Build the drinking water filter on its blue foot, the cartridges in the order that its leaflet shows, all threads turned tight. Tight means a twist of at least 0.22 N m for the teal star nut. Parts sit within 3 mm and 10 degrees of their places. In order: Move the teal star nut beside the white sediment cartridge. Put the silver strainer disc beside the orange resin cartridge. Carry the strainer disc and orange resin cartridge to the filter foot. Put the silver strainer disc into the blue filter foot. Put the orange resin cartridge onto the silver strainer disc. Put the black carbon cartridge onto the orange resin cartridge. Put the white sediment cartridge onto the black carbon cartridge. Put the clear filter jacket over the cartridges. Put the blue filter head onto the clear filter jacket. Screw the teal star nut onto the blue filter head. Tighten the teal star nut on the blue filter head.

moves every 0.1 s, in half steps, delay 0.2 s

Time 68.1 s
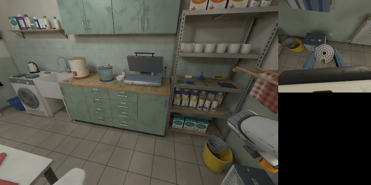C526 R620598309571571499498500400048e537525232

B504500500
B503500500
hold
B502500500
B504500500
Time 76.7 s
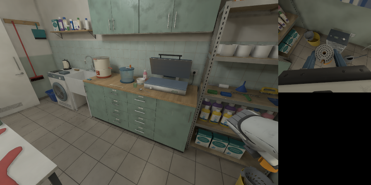C526 R620598309571571499498500400048e537525232

B509500509
B508500508
B508500508
B507501507
B504500506
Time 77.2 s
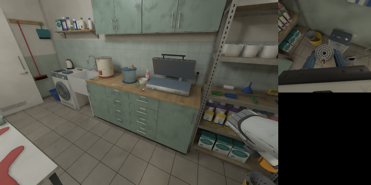C526 R620598309571571499498500400048e537525232

B502500504
hold
B501501504
B503501505
B504501506
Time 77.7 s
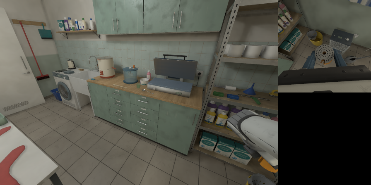C526 R620597309571571499498500400048e537525232

B505500507
B507500508
B509500509
B509500509
B510500509
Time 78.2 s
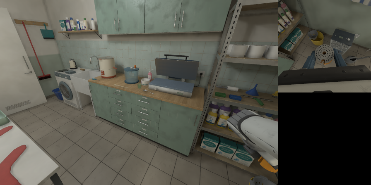C526 R620597309571571499498500400048e537525233

B510500510
B511500510
B511500510
B510500510
B509500510
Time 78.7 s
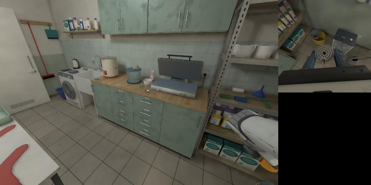C526 R620598309571571499498500400048e537525232

B508500509
B507500508
B506500508
B505500507
hold
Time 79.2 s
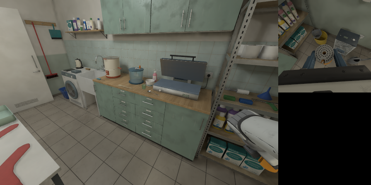C526 R620598309571571499498500400048e537525232

hold
B501501504
B503501505
B504500506
B506500507
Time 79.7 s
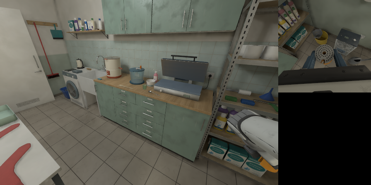C526 R620597309571571499498500400048e537525233

B507500508
B508500509
B509500510
B510500510
B511500511
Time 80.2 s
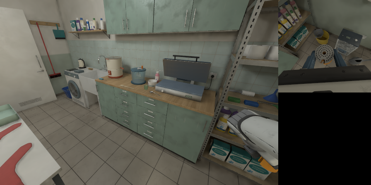C526 R620598309571571499498500400048e537525232

B511500511
B510500511
B510500511
B510500511
B508500510
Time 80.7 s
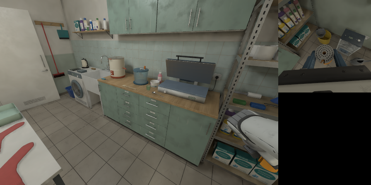C526 R620598309571571499498500400048e537525232

B507500509
B506500508
B504501506
B502500505
hold
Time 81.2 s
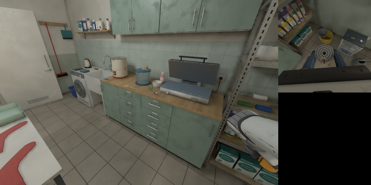C526 R620597309571571499498500400048e537525232

B501501505
B503501506
B505500507
B506500507
B507500508
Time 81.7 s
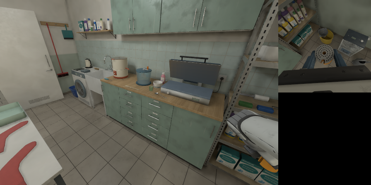C526 R620597309571571499498500400048e537525233

B508500509
B509500510
B510500511
B511500511
B511500511
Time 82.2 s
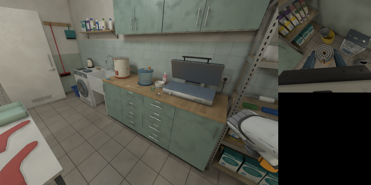C526 R620598309571571499498500400048e537525232

B510500511
B510500511
B509500511
B508500510
B507500509
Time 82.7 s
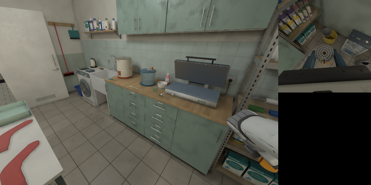C526 R620598309571571499498500400048e537525232

B506500508
B504500507
hold
hold
B502500505
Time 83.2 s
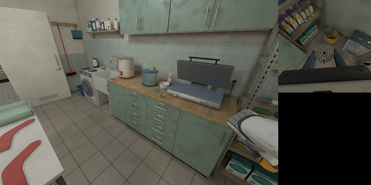C526 R620598309571571499498500400048e537525232

B503500506
B504500507
B506500508
B508500509
B509500510
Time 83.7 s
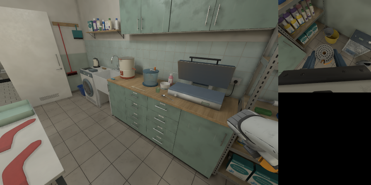C526 R620598309571571499498500400048e537525232

B509500511
B510500511
B511500512
B511500513
B510500513
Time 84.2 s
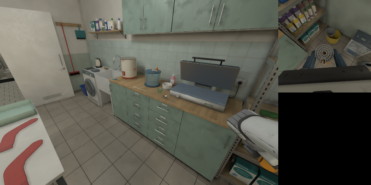C526 R620597309571571499498500400048e537525233

B510500512
B509500511
B508500511
B507500510
B506500509
